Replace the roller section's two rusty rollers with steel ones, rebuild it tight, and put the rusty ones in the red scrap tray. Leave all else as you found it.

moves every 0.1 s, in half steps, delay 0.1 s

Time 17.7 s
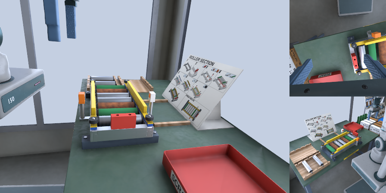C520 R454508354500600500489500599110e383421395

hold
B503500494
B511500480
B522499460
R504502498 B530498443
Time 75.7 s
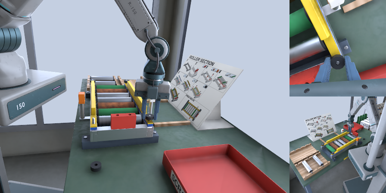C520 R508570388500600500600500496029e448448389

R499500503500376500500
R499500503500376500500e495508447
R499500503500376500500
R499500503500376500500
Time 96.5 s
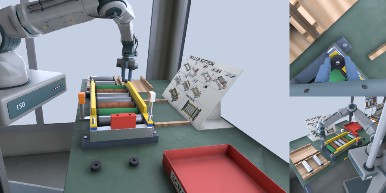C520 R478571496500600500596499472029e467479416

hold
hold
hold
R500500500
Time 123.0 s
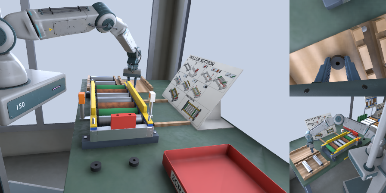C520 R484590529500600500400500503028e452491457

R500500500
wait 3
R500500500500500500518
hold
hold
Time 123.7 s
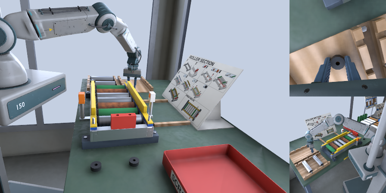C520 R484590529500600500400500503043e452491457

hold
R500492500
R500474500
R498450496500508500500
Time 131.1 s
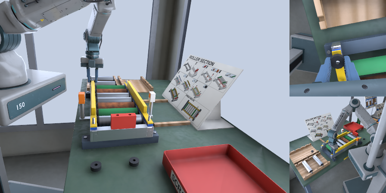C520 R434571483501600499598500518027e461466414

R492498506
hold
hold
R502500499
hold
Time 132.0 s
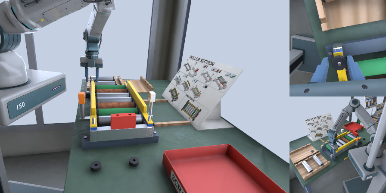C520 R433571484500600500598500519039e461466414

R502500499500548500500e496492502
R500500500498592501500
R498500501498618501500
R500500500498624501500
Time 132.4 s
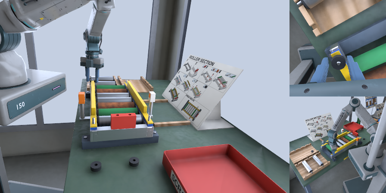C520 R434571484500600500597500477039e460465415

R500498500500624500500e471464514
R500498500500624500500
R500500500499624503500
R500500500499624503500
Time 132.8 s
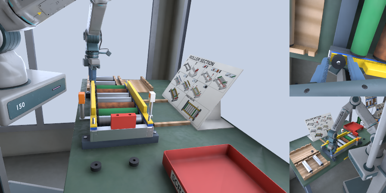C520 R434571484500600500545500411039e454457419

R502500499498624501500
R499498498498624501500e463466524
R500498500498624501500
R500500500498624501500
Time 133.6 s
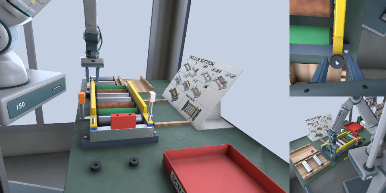C520 R434571484500600500405500470039e439444429

R500500500500624500500
R500498500500622500500
R499500498498622501500
R499500498498624501500
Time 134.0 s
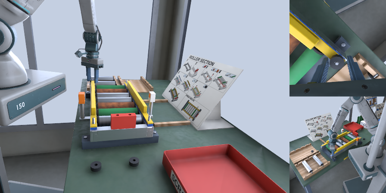C520 R433571484500600500415500553039e430440434

R502500499500624500500e466490523
R500500500500624500500
R502500499500622500500
R500500500498622501500
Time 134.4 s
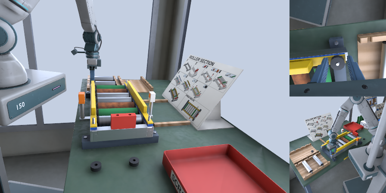C520 R434571484500600500486500599039e423438439

R500500500500622500500
R502500499500624500500
R502500499500624500500
R500500500500624500500
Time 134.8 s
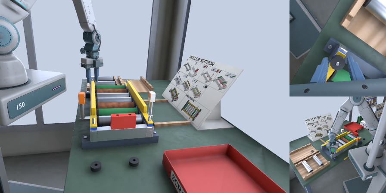C520 R434571484500600500566500575039e415437444

R500500500500622500500
R499498498500620500500e470500516
R501498497500608500500
R501500497500590500483
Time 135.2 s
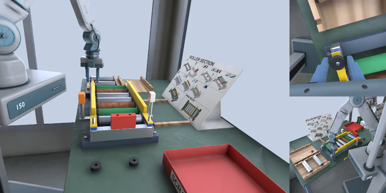C520 R433571484500600500600500500039e408436449

R500500500500554500500
R500500500500522500500
hold
hold
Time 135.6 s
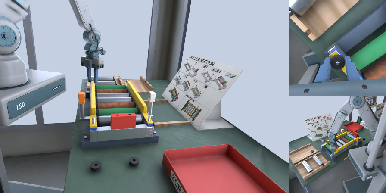C520 R433571484500600500594500467029e405437451

R501500502500500500492
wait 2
R501500502500450500500
R501500502500402500500
R501500502500376500500
R501500502502376499500
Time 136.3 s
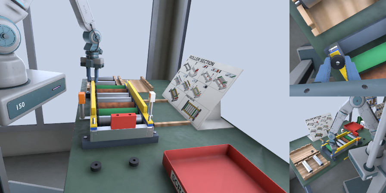C520 R433571484500600500599500486029e407437449

R499500503502374499500
R498500501502374499500
R498500501502376499500
R498500501502376499500e543504473
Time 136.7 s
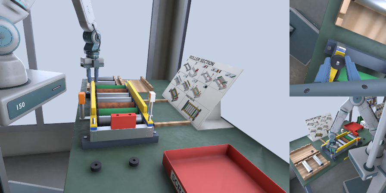C520 R434571483500600500567500574029e414437445

R498500501502376499500
R498500501503376501500
R498500501501376502500
R496500502503376501500
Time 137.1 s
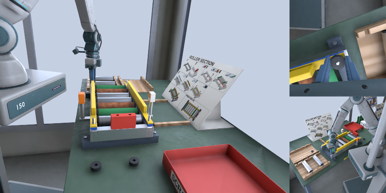C520 R434571484500600499497501600029e422438440

R496500502502376499500
R496500502502376499500
R496498502501376502500
R496498502500376500500
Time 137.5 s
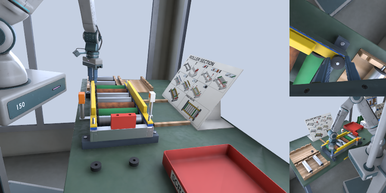C520 R434571484501600500415501553029e429440435

R496498502502378499500
R496498502503378501500
R496498502503376501500e549528468
R496498502502376499500
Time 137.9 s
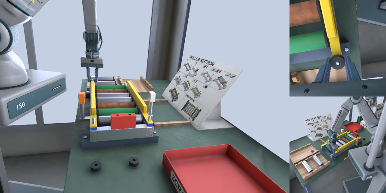C520 R434571484500600500404500471029e437443430

R496498502502376499500
R496498502502376499500
R496498502503376501500
R496498502503376501500e544538470
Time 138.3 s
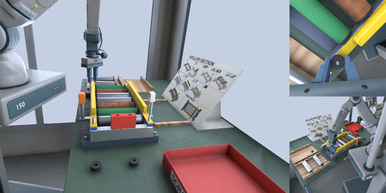C520 R434571483500600499461500408029e446449424

R496498502503376501500
R496498502503376501500
R496498502503376501500
R496498502503376501500
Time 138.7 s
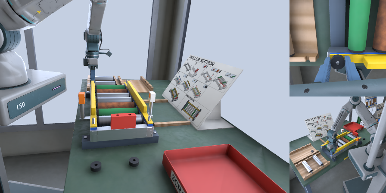C520 R434571483500600499545499411029e454457419

R496498502503376501500e533540476
R496498502503378501500
R496498502503390501500
R496498502503410501515
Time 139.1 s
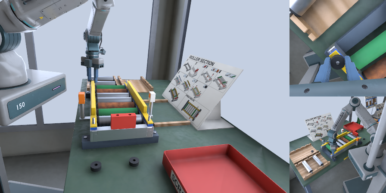C520 R434571483501600499597499476029e460464415

R496498502503446501510
R498500501501478502500
hold
hold
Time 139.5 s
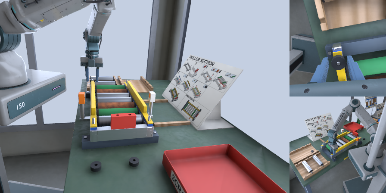C520 R434571484500600500598500519039e462467414

R499500498
hold
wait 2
R500500500500548500500e494490505
R500500500500596500500
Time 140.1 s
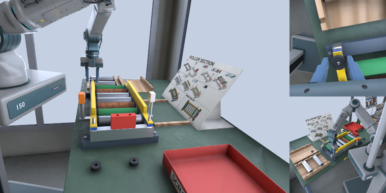C520 R433571484500600500598500519039e462467414

R500500500498622501500
R498498501498624501500e475466516
R500498500498624501500
R499500498498624501500
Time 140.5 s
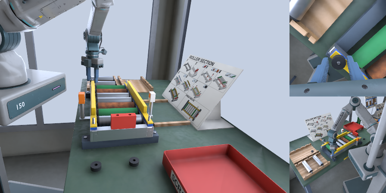C520 R434571484500600500585500447039e458461416

R500500500498624501500
R500500500500624500500
R500498500500624500500e466466521
R499498498498624501500
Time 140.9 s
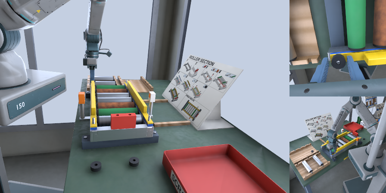C520 R434571484500600500525500403039e451454421

R500500500499624503500
R501500502498622501500
R500500500498622501500
R500500500500624500500
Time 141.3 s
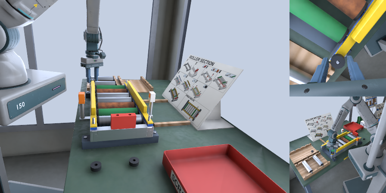C520 R434571484500600500434500425039e444447425

R500500500500624500500
R500500500498624501500
R500500500499624503500e464484522
R502500499498624501500
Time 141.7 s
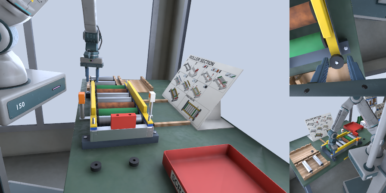C520 R433571484500600500400500502039e434442431

R501500497498622501500
R500498500500622500500
R500500500500622500500
R500500500500624500500e465490523
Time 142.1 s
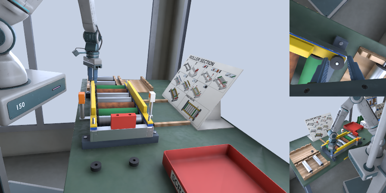C520 R434571484500600500437500577039e426439436

R499500498498624501500
R502500499500624500500
R500500500500622500500
R499500498500622500500
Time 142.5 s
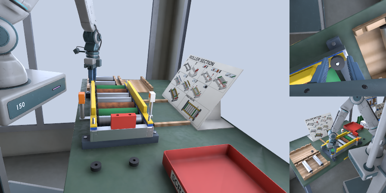C520 R434571484500600500518500598039e419437441

R500500500500622500500
R502498499500624500500
R502498499500624500500e469498519
R501500497500620500500
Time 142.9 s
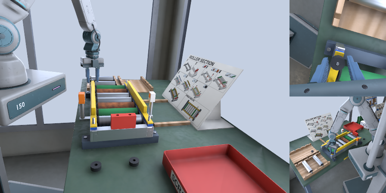C520 R433571484500600500587500550039e411436446

R499500498500608500500
R500500500500590500483
R500500500500554500500
R502500499500522500500
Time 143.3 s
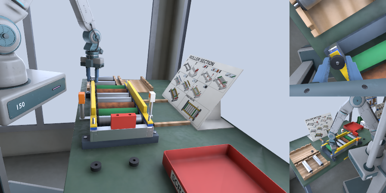C520 R433571484500600500597500476027e406436450

hold
hold
R500500500500452500500
R500500500500404500500
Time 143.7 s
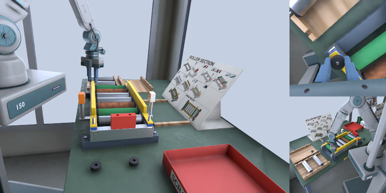C520 R433571484500600500594500467027e405436450

R500500500500378500500
R500500500500376500500
R500500500500376500500
R500500500500376500500
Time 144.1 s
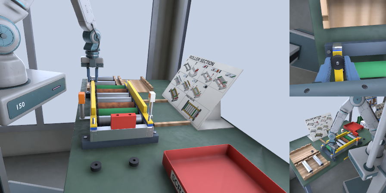C520 R433571484500600500592500540027e411436447

R500500500500376500500
R500500500500376500500
R498500501500376500500
R498500501502378499500
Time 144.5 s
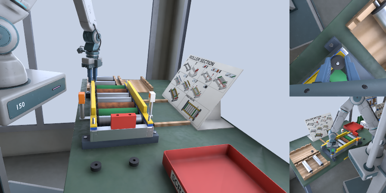C520 R434571484500600500539500592027e417437442

R498500501502378499500
R498500501502376499500
R498500501502376499500
R498500501502376499500e544516472
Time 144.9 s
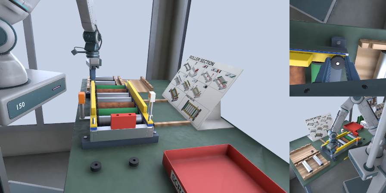C520 R434571483500600500446500584027e425438438

R498500501502376499500
R498498501502376499500
R496498502502376499500
R496498502502376499500
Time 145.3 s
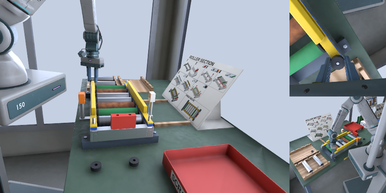C520 R434571483500600500401500513027e433441432

R496498502502378499500
R496498502502378499500
R496498502503376501500
R496498502503376501500e547534469
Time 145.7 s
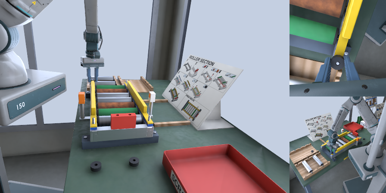C520 R434571483500600499425500433027e441446427

R496498502503376501500
R496498502503376501500
R496498502503376501500
R496498502503376501500
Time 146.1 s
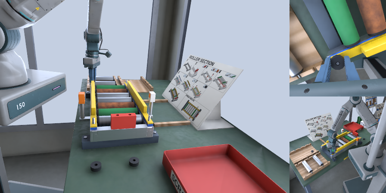C520 R434571483500600499492499400027e450453421

R496498502503376501500
R496498502503376501500e535540475
R496498502503376501500
R496498502503378501500
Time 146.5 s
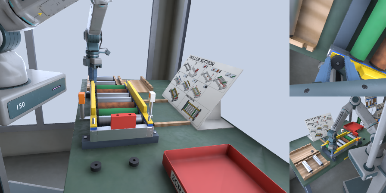C520 R434571483501600499571499430027e456460417

R496498502503390501500
R496498502503410501514
R496498502503446501512
R496498502501478502500
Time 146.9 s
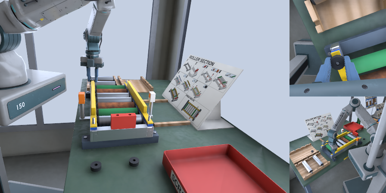C520 R434571484501600499600499502027e461466414

Re506508495
hold
hold
hold
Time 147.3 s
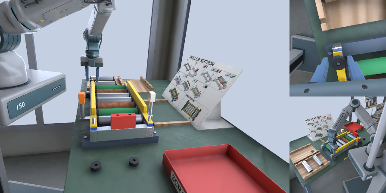C520 R434571484500600500598500519039e462467414

R499500498500548500500
R499500498500596500500
R500500500498622501500e476464514
R498500501498624501500
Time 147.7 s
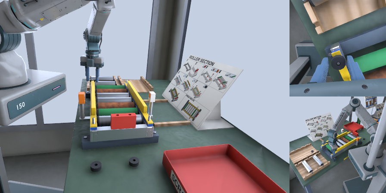C520 R434571484500600500599500487039e460464415

R500500500499624503500
R500498500500624500500e470464516
R500498500498624501500
R500500500498624501500
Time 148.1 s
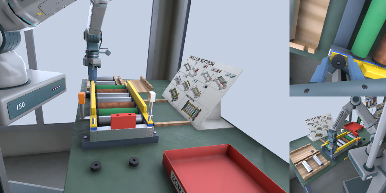C520 R434571484500600500555500416039e454457418

R500500500498624501500
R499500498498624501500
R500498500498624501500e464468522
R500500500500624500500
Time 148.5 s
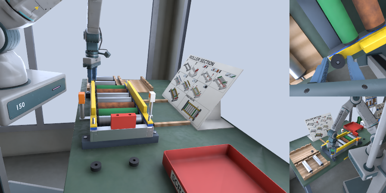C520 R433571484500600500471500404039e447450423

R500500500500622500500
R499500498498622501500
R500498500499624503500
R502500499498624501500
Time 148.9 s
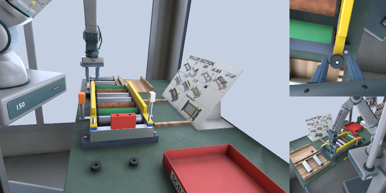C520 R433571484500600500414500450039e438444428

R502500499498624501500
R500500500500622500500e463484524
R500500500500622500500
R499500498498624501500
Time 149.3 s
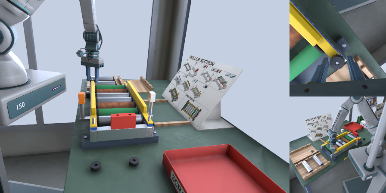C520 R434571484500600500410500544039e430440434

R500500500498624501500
R500500500500624500500
R502500499500622500500
R502498499500622500500
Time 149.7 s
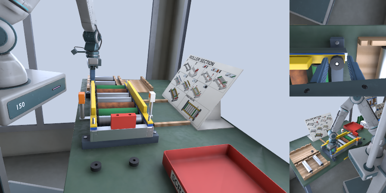C520 R433571484500600500475500597039e422438439

R500500500500622500500
R499500498500624500500e467496520
R500500500500624500500
R502500499500624500500
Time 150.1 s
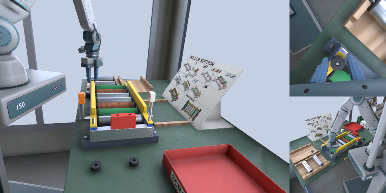C520 R433571484500600500548500588039e415436444

R500500500500622500500
R500498500500620500500
R501498497500608500500
R502500499500590500483
